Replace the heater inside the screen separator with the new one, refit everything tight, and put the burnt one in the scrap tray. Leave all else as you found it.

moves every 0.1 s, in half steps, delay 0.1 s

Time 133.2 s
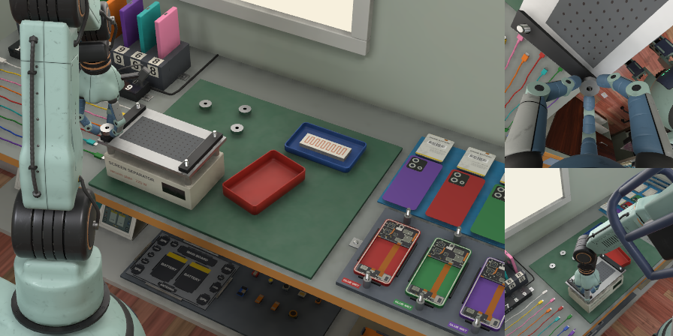C542 R420767586500600500459500409028t500478646i520510646m482511646e424650519

R500500500500606500500m497501500
R500500500500608500500t500498500i501501500m498501500
R500500500500610500500i501501500m498501500
R500500500501608502500
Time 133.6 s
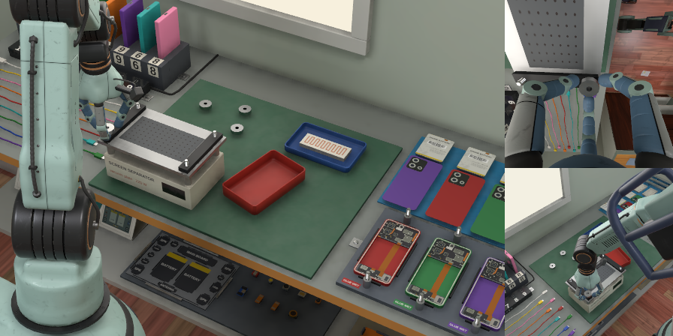C542 R420767586500600500406500466034t500475646i522512646m478512646e424650519

R500500500501608502500i501501500
R500500500498608501500t500499500
R500500500498608501500
R500500500501608502500
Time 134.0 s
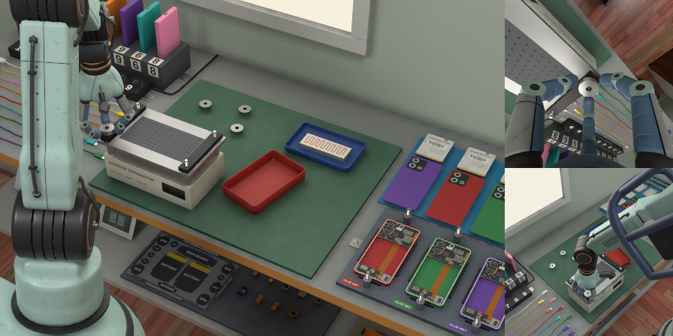C542 R420767586500600500411500546036t500474646i523513646m478513646e424650519

R500500500501608502500
R500500500500608500500
R500500500500608500500
R500500500501606502500
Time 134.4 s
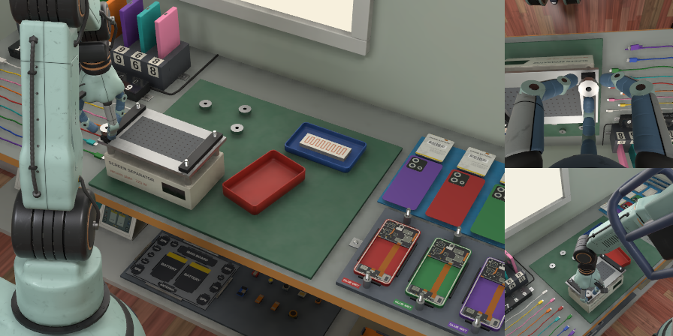C542 R420767586500600500474500597036t500474646i523513646m478513646e424650519

R500500500501606502500
R500500500498606501500
R500500500498608501500
R500500500500608500500
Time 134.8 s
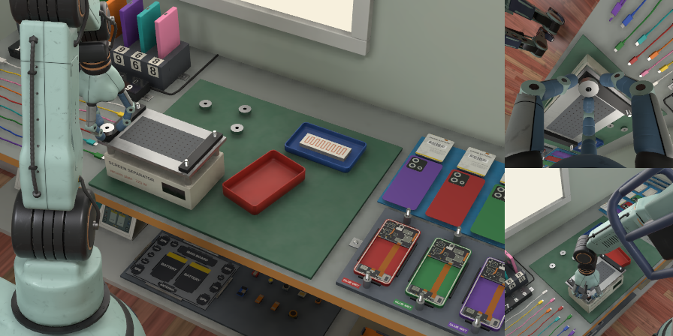C542 R420767586500600499552500585036t500474646i523513646m478513646e424650519

R500500500500610500500
R500500500501608502500
R500500500501608502500
R500500500500604500500
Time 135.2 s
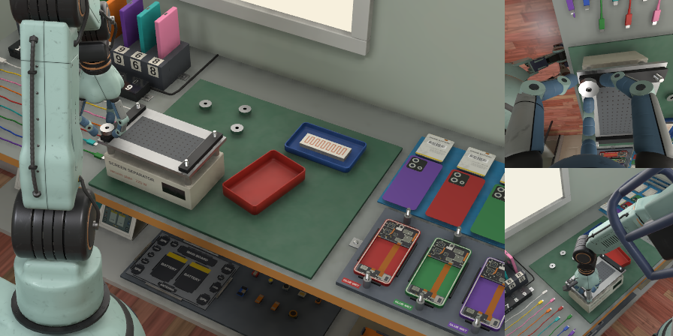C542 R420767586500600500598501519036t500474646i523513646m478513646e424650519

R500500500500588500500
R500500500500570500500
R500500500500538500500
R500500500500514500500
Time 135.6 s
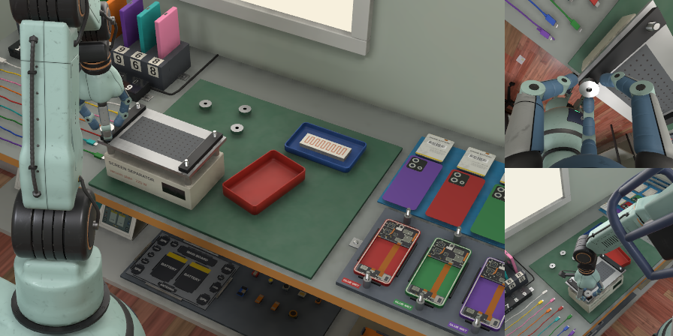C542 R420767586500600500591500460036t500474646i523513646m478513646e424650519

hold
hold
R500500500500498500500t500503500i496498500m504498500
R500500500500496500500
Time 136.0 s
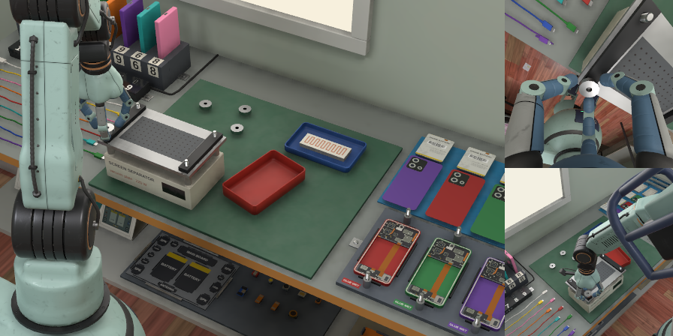C542 R420767586500600500590500457036t500474646i523513646m478513646e424650519

R500500500500494500500
R500500500500488500500t500503500i496498500m504498500
R500500500500472500500t500503500i496498500m504498500
R500500500500452500500t500503500m501499500
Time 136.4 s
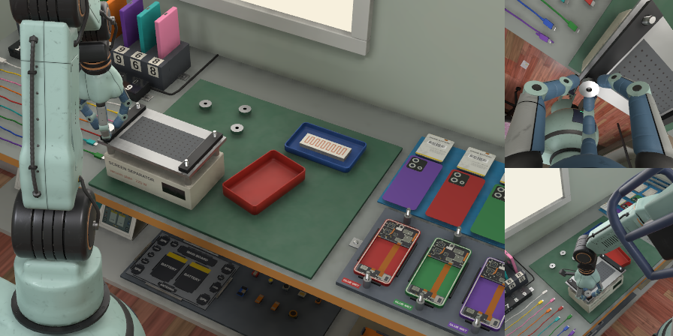C542 R420767586500600500594500465028t500478646i519511646m481511647e424650519

R500500500502426499500t500503501i501500500m500501500
R500500500502402499500t500501500i496497498m506498498
R500500500499396498500t500506497i490493495m514494494
R500500500499394498500t500510495i483489491m518490491
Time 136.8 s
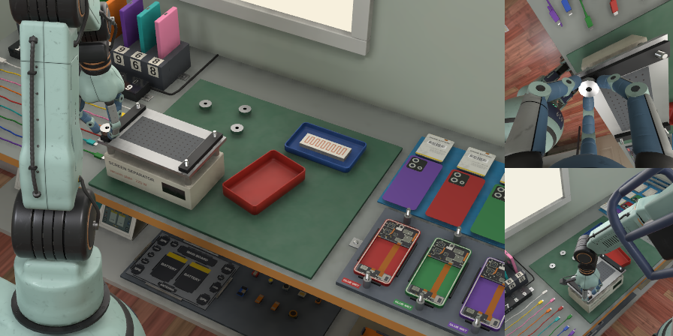C542 R420767586500600500597500525026t500479647i518511647m482510647e424650519

R498500501500392500500t500511494
R500500500500392500500
R500500500499392498500i485491492m517492491
R499498498499392498500
